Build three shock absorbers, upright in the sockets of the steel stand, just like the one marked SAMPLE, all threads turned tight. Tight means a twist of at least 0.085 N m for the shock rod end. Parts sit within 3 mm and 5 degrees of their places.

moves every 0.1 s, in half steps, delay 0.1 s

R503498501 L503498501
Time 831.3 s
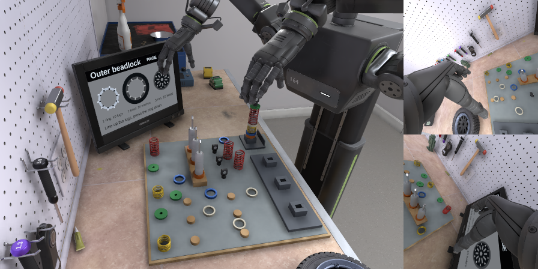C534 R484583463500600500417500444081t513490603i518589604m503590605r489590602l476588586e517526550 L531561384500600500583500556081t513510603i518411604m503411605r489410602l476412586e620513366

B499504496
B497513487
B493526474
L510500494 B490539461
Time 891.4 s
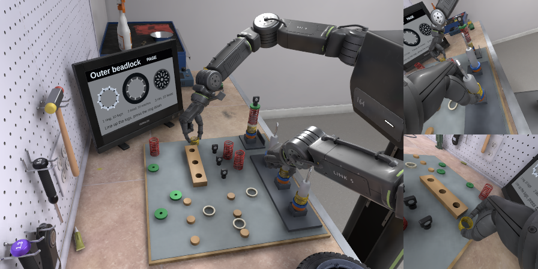C534 R496639451518594471414500449015t512519604i512556605m506537555r492534549l482534545e561568520 L558626400529594517551500414016t513481605i512443606m505463554r492464548l482465544e593566310

hold
R502494499 Lt501493499i501507499
R504468498500496500500m500501499r499501499e501488502 Lt500498500i500502500
R506434498500488500500e507476508 L502498499500498500500t500501500i500499500
R516394491500474500500e512464513 Lt500501500i500499500
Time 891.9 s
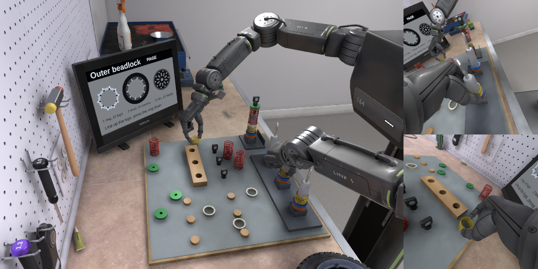C534 R497633451519594471416500446016t512519604i512556605m506537554r491535549l482534544e561566521 L558626400529594517551500414018t513482605i512442606m505463554r492464548l482465544e593566310

R532368483500460500500 L500498500t500502500i500498500
R553358472500448500500 L489490494t500502500i500498500
R574362464500438500500 L468486485499500503500t500505500i500494500m500500501r500500501l500500501
R593376454500430500500 L435492468497500508500t500509499i501490499m500501504r500501504l500502502
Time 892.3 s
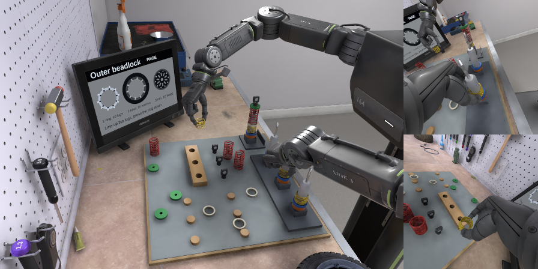C534 R505612447525594478434500425016t512519604i512556605m506538554r491535549l482534544e564560523 L555625399529594517551500414023t513486605i512438606m505463555r492464549l482465544e593566310

R609392445499424498500e496472491 L404504455493500514500t500507499i501491499m500500505l501502503
R622412440499424498500e491472484 L378518444489500522500m500500505r499500503l501502503
R633428433499424498500e487474477 L364526436486500525500i500498500m500500504r499500503
R641446432499430498500e487478477 L359530434485500528500r500500502
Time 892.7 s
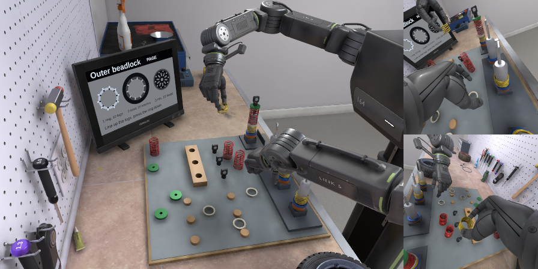C534 R522599439532594489466500406016t512519604i512556605m506538554r491535549l482534544e563556522 L538627391520597513551501414032t513491604i513431605m505463560r491465553l482468547e590568313

R645462431499436498500t501509498 L359534434485500528500m500500502l500500502
R645478432499448498500 L365534438488500524500r500500501
R638494435499462498500 L376538445490500519500m500500501e456536552
R612510450499478498500 L407540458l500500501e463532547
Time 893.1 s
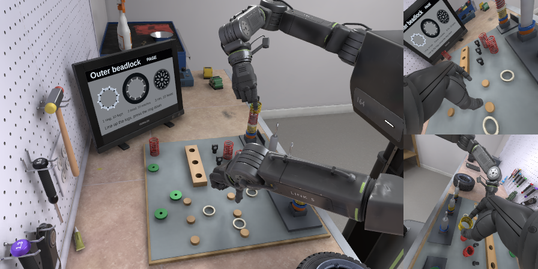C534 R544594428534594499496500400016t512519604i512556605m506538554r491535549l482534544e561553519 L515633381508599507551502414032t513491604i513431605m505463562r491465554l482468549e583573320

R581520465499488498500 L442538474r500501501
R546518481 L473528487
L490514496
hold
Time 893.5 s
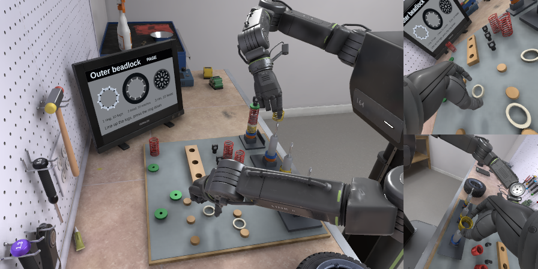C534 R554597424534594501502500400016t512519604i512556605m506538554r491535549l482534544e560554517 L507638378506600505551502414032t513491604i513431605m505463562r492466555l482468549e580577324

hold
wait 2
R500522500t502513498i502488497e496500495 L503510503t500494500i500505500
R499544498t502515497i502486496m500500499r500501499l500501499e493510494 L503520503
R499564498 L503524503i500505500
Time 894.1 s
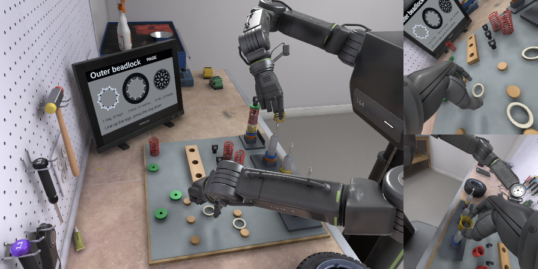C534 R554598424534594500501500400015t513519604i512556605m506538554r491535549l482534544e560554517 L507639378505600505551502414029t513489604i513433605m505463562r492466555l482468550e580577325

R499572498 L503522503t500496500i500505500
R502568499m500500499r500500499 Lt500496500i500505500
R503562501 L504506500i500505500
R503556501 Lt500496500i500505500
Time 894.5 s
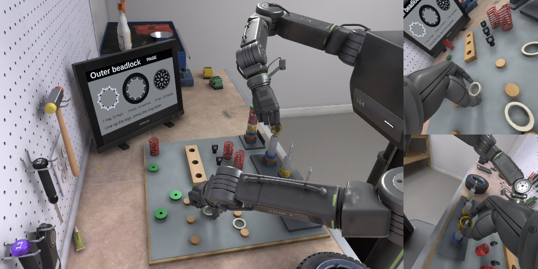C534 R554611423535594500502500400015t513520604i512556605m506538553r491536547l482535543e559559516 L507642378505600505551502414021t513485604i513440605m505463562r492466555l482468550e580579325

R503554501 Lt500496500i500505500
R503552501 Lt500496500i500505500
R502552499 Lt500498500i500502499
R500550500e493520492 Lt500493499i500507498m500500499r500500499l500499500
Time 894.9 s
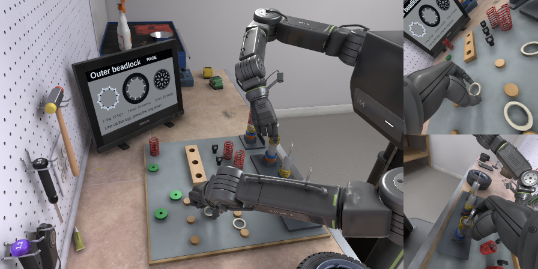C534 R554620424535594500502500400015t513520604i512556605m506538553r491536547l482535543e558563516 L507642378505600505551502414019t513484604i513443606m505463562r492466555l482468550e580579325

R500546500e493516492 Lt501487498i502511497m500500497r500500497l501499498e501502502
R503532501 Lt501485497i502512497
Lt501484497i502512497m500500497
Lt501485497m500500497r500500498l500500498
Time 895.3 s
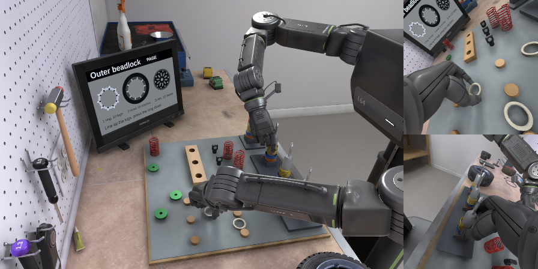C534 R554626424535594500502500400015t513520604i512556605m506538553r491536547l482535543e557566515 L507642378505600505551501414017t513483604i514445605m506463560r492466553l482467548e580579325

Lr500500498
Lm500500497r500500498l500500498
hold
Rt500514496 Lm500500498r500500498l500499498
Lm500500498
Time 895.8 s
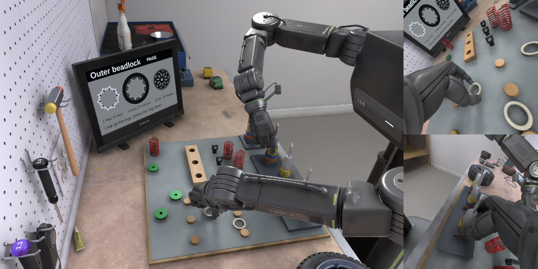C534 R554626424534594500502500400015t513520604i512556605m506538553r491536547l482535543e557565515 L507642378505600505551501414017t513483604i513445605m506463556r492466550l482467545e580579325

R501500502
Lm500499498r500499498l500499499
hold
hold
Rt500507499i501492499 L506476504t501487497i501510497r500499499l500500499
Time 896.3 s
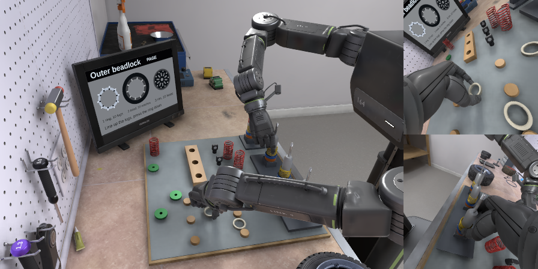C534 R554626424534594500502500400015t512520604i512556605m506538553r491536547l482535543e557566515 L507642378505600505551501414018t513483604i513445605m506462553r492465548l482465543e580579325

Rt501500500i500499500 L513448512t501488498i501509498
Rt500499500i500501500 L532414530t501490498i501508498r500499499
R501498502t500498500i500501500 L553398550
R493488503501498502500t499498500i500502500 L571396568t501491499
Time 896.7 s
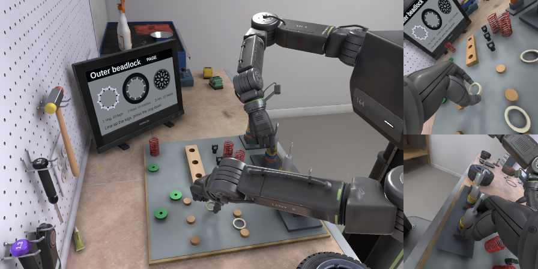C534 R554626424534594500502500400017t513518604i512558606m506538553r491536547l482535543e557565515 L511632382505600505551502414017t513482604i513444605m506462553r492464547l481465543e581572322

R477480507t499497500i500502500 L582400579t501492499i501508498e513424484
R448478517501500508500t500492500i500510499m500499504r500500501l500499502 L589408587
R421484528499500513500t500494500i500508499m500499506r500498505 L593414590r500500501
R397494538500502522500m500499506r500499504l501498505 L596422593i500507498l501500501
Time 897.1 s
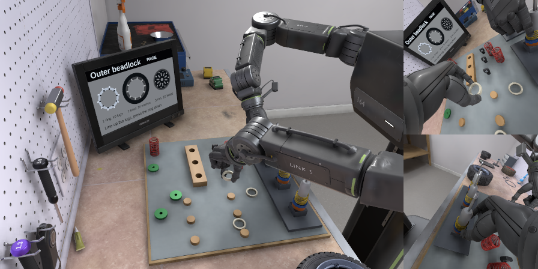C534 R547623426531595501502500400027t512512604i512566605m506537556r491535549l481534544e558565515 L524616395505600505551502414018t513483605i513444605m506462553r492464547l481465543e584560320

R385502542499502524500m500500505l500499503e500506500 L598426594
R389506541501502523500m500500504r500500502e495506493 L602432597
R401510538499500518500l500500501e492510490 L603436599
R431518528500500511500r500500502l501500501e491510489 L599442596
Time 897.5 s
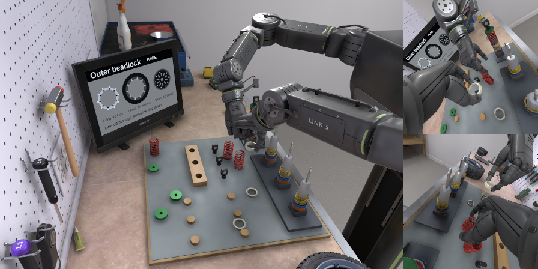C534 R528624432520598500501500400029t512511604i512568605m506536562r492534552l481533547e557566515 L540605410505600505551501414018t513483605i512443605m506462553r492464548l482465543e583549323

R461524516l501500501 L593454590
R485520506r500500502l500500501 L574474571e485456543
R496512502l500500501 L555492551
Rl500500501 L533502528
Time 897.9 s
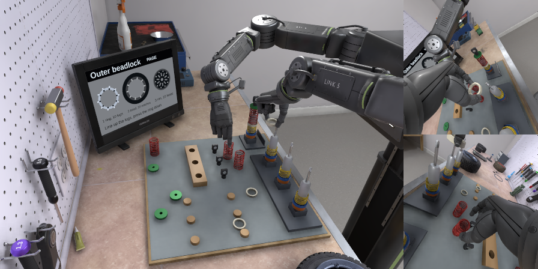C534 R523627435518598500502500400029t512511604i512568605m506536562r492534554l482533549e557567514 L553600423505600505551501414018t513483605i512443605m506462553r492464548l482465543e581541330

R502500499501500502500r500500501 Lt499492499m500500501
hold
Rl501500501
Lt500492498
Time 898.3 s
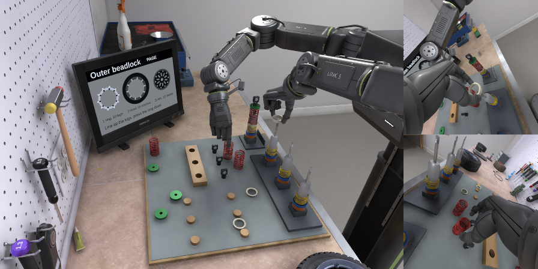C534 R523628435517598500502500400029t512511604i512568605m506536562r492534555l482533550e557567514 L554600425505600505551501414018t512483605i512443605m506462554r492464548l482465543e580540331

hold
hold
hold
R503498497
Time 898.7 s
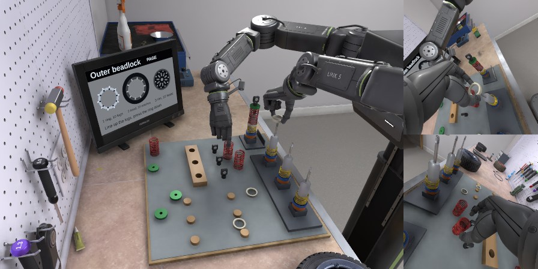C534 R523628435517598500502500400029t512511604i512568605m506536562r492534555l483533550e557567514 L554600425505600505551502414017t512482604i512443605m506462554r492464548l482465543e580540331

hold
hold
hold
hold
R504506500t501505500i501495500 L503520497
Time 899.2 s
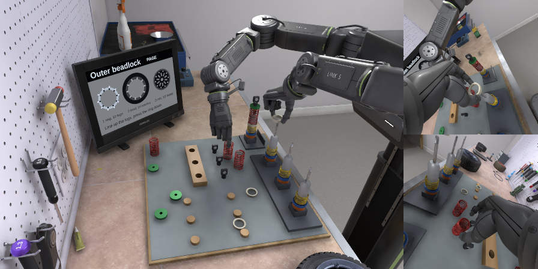C534 R523628434517598500502500400029t512511604i512568605m506536562r492534555l483533550e557567514 L554600425505600505551502414017t512482604i512443605m506462554r492464548l482465543e580540331

R506514500 L504542494
R508520499t500505500i500495500 L504560494
R506520500t500504500i500496500 L503566497
Rt500504500i500496500 L504560498
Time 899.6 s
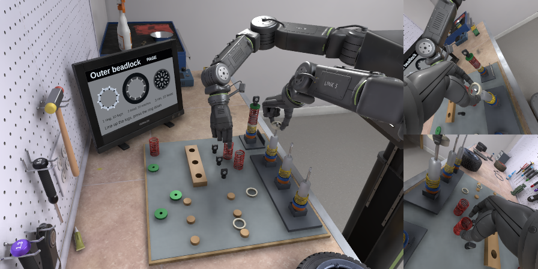C534 R523630434517598500502500400021t513516604i513562605m506536562r492534555l483533550e557569514 L554608424505600505551501414017t512482604i512443605m506462554r492464548l482465543e579545331

R504506500t500504500i500496500 L504550498e489526505
Rt500504500i500496500 L504540498503500497500
Rt500504500i500496500 L501534497507500491500
Rt500501500i500499500 L499534498511500480500
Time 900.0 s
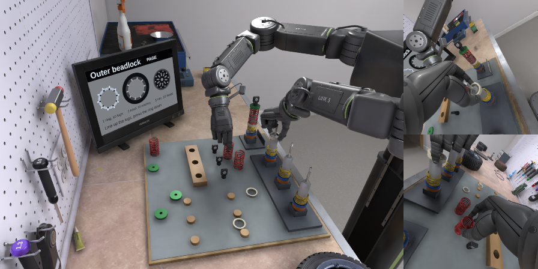C534 R524631435517598500502500400016t513519605i513559605m506536562r492534555l483533550e557569514 L555616424507600506551502414017t512482604i512443605m506462554r492464548l482465543e577549331

Rt500505499i501495499m500500499r500500499l500500499 L497534497515500472500
Rt500507498i501493498m500500497r500500497l500500498 L496532495518500469500
Rt500508498i501492498 L496530495518500471500
Rm500500497l500500498 L498520496
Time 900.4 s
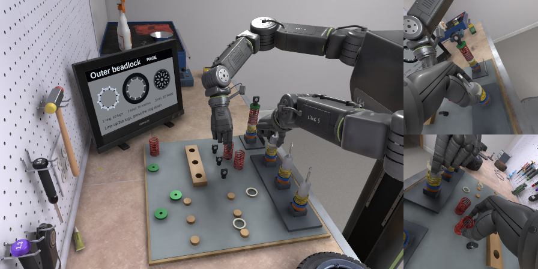C534 R524631435517598500502500400015t513520604i513558605m506536559r492534553l482533548e557569514 L554621424523596515551501414017t512482604i512443605m506462554r492464548l482465543e577557329

Rm500500497r500500498l500500498 L501512497507500491500
Rt501507499i501493499r500500498
Rm500500497r500500498l501500498 L504500500
hold
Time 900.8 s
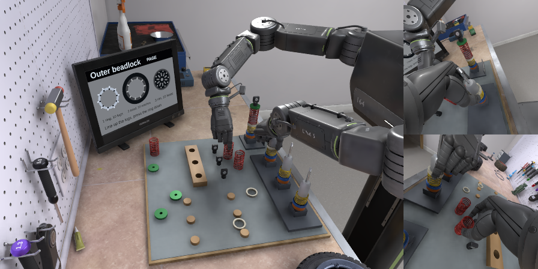C534 R524631435517598500502500400015t513520604i513558605m506536556r492534551l482533546e557569514 L554623424527595518551502414017t512482604i512443605m506462554r492464548l482465543e577560328

Rr500500498l500501498
Rm500501499
R502482499 Lt500496499i501504499
R504454498500502500500 Lt501500500i500501500
